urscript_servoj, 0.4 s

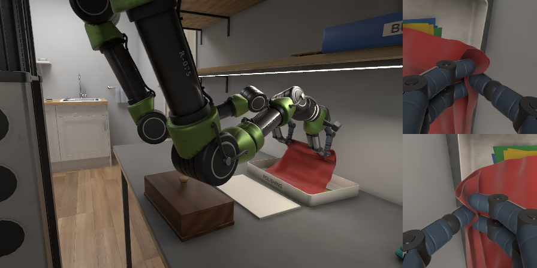R joints -18 17 94 -26 -44 -153, 715 -77 940, 51 -1 -86, -86 3 -51, 0, tips 0 -4 144, 12 7 146, -12 6 147. L joints -15 17 93 -20 -42 -161, 722 94 940, 51 -1 -86, 86 -2 51, 0, tips 0 7 144, 12 -4 146, -12 -4 146. Torso joints 617. Base. Camera 5 -586 1147, 45 87 -20, 89 -45 1
servoj([-0.3124, 0.3003, 1.6334, -0.4625, -0.7752, -2.6762]) # right
rq_move(255) # right
set_thumb([0.000, -0.004, 0.144]) # right
set_index([0.012, 0.007, 0.146]) # right
set_middle([-0.012, 0.006, 0.147]) # right
servoj([-0.2618, 0.3030, 1.6291, -0.3430, -0.7392, -2.8087]) # left
rq_move(255) # left
set_thumb([0.000, 0.007, 0.144]) # left
set_index([0.012, -0.004, 0.146]) # left
set_middle([-0.012, -0.004, 0.146]) # left
set_torso([0.617])
set_base([0.000, 0.000, 0.0000])

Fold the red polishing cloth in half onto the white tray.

servoj([-0.3078, 0.3169, 1.6080, -0.4573, -0.7705, -2.6785]) # right
set_thumb([0.000, 0.018, 0.131]) # right
set_index([0.012, -0.009, 0.138]) # right
set_middle([-0.012, -0.014, 0.136]) # right
servoj([-0.2562, 0.3200, 1.6041, -0.3306, -0.7365, -2.8097]) # left
set_thumb([0.000, -0.014, 0.132]) # left
set_index([0.012, 0.014, 0.137]) # left
set_middle([-0.012, 0.013, 0.137]) # left
set_base([0.000, 0.000, -0.0001])
